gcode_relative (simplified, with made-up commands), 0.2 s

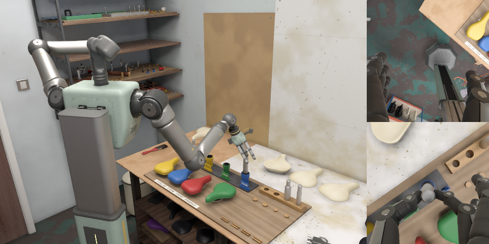R 502 -590 212, 14 -37 -92, -89 -45 4, 14, tips 0 -16 144, 23 78 145, 0 15 146, -23 83 144. L 451 262 537, 0 0 -100, 0 -100 0, 126, tips 0 76 145, 23 -74 147, 0 -74 147, -23 -74 147. Base. Camera -1139 -769 1059, 88 29 -36, 29 -95 -5

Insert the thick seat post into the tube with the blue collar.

T1 G91 G1 X-0.1 Y0.3 Z-5.0 A0.0 B0.0 C0.0 S0.0
